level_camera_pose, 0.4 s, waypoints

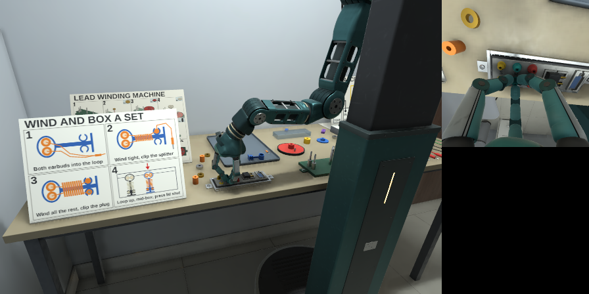R 33 435 740, 0 100 0, 99 0 -11, 11, tips 0 -13 152, 11 6 152, -13 8 152. Base. Camera 468, 0 40 92, 100 -1 0
R508609435500600500599500489011t500500500i500500500m500500500 B500500500

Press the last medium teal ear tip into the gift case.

R508608435500600500599500489012t500499499i500501499m500499500
